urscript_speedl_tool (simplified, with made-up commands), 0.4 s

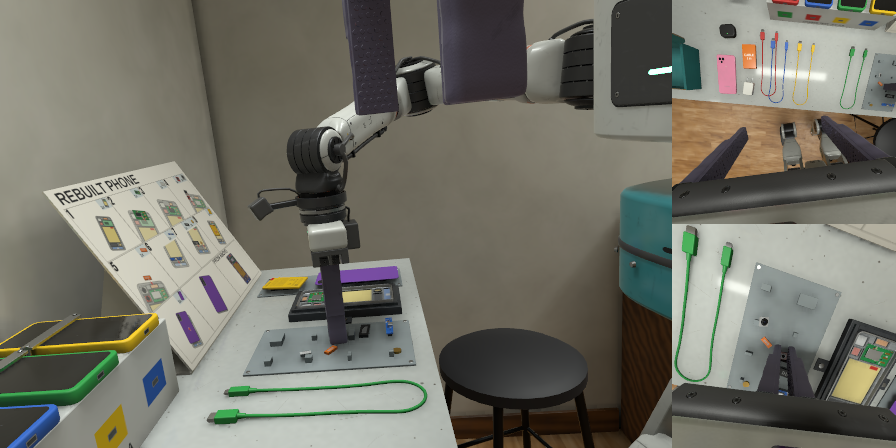R -31 296 652, 0 100 0, -9 0 100, 11. L 36 -13 227, 0 100 0, -16 0 99, 128. Camera 313, -2 21 98, 99 11 0

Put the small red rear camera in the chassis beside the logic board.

right: speedl(in_tool([0.008, 0.032, -0.058, -0.02, 0.01, 0.04]), a=5)
right: rq_move(237)
left: speedl(in_tool([0.000, 0.000, 0.000, 0.00, 0.00, 0.00]), a=5)
left: rq_move(0)
